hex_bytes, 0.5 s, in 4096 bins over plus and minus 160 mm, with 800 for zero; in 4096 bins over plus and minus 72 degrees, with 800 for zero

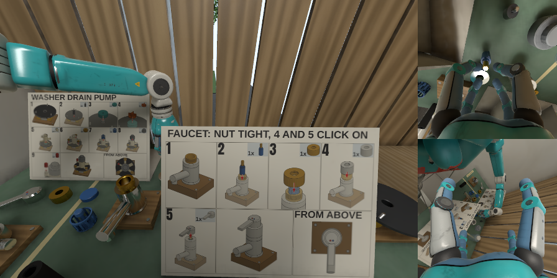R 178 -164 108, -90 43 7, -1 -18 98, 126, tips 0 -73 123, 72 0 123, 0 72 123, -72 0 123. L -138 298 416, 1 100 -1, 42 1 91, 31, tips 0 22 123, 23 0 123, 0 -22 123, -23 0 123. Base. Camera 396, 0 52 85, 100 0 0

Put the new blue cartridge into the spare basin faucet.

8008008008008008000008008008008008008008008008008008008008367F0979800800800BEC800800800800800800800800800800800800800800800
